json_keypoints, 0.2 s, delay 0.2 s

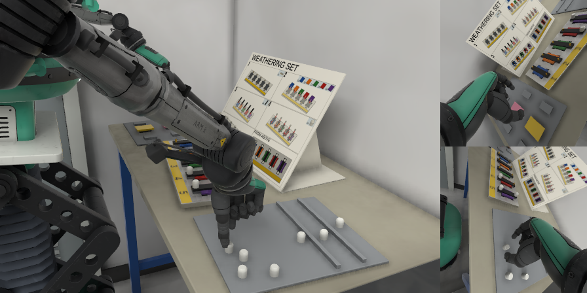R 310 -263 48, 0 0 -100, 62 78 0, 22, tips 15 21 125, 15 73 126, 6 43 75, -10 40 66, -22 39 60. L 371 385 155, 0 0 -100, -86 50 0, 35, tips 15 -12 124, 15 -81 126, 7 -43 74, -10 -40 66, -21 -39 60. Base. Camera 65 -768 413, 39 85 -35, 91 -41 0
{"right": {"points": [310.4, -262.5, 168.2, 297.0, -279.1, 48.2, 323.4, -246.0, 48.1], "thumb": [15.3, 20.8, 124.7], "index": [15.4, 73.4, 125.5], "middle": [5.9, 43.1, 74.5], "ring": [-9.5, 40.4, 65.9], "little": [-21.6, 39.3, 59.8]}, "left": {"points": [371.0, 385.4, 275.1, 347.4, 399.3, 155.1, 394.9, 371.6, 155.2], "thumb": [14.9, -12.2, 124.3], "index": [15.4, -81.2, 125.7], "middle": [6.6, -43.3, 73.9], "ring": [-9.8, -40.4, 65.8], "little": [-21.4, -38.9, 59.6]}, "base": [0.0, 0.0, 0.000]}

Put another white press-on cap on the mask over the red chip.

{"right": {"points": [310.6, -262.3, 163.9, 297.1, -279.1, 43.9, 323.5, -246.0, 43.8], "thumb": [15.4, 20.9, 124.8], "index": [15.3, 73.6, 125.5], "middle": [5.9, 43.2, 74.7], "ring": [-9.5, 39.6, 65.2], "little": [-21.5, 39.3, 59.8]}, "left": {"points": [370.7, 385.7, 275.2, 347.0, 399.7, 155.1, 394.8, 371.8, 155.2], "thumb": [15.1, -11.8, 124.3], "middle": [6.6, -43.3, 74.0], "ring": [-9.9, -39.9, 65.2], "little": [-21.2, -38.9, 59.6]}, "base": [-0.1, 0.0, 0.000]}
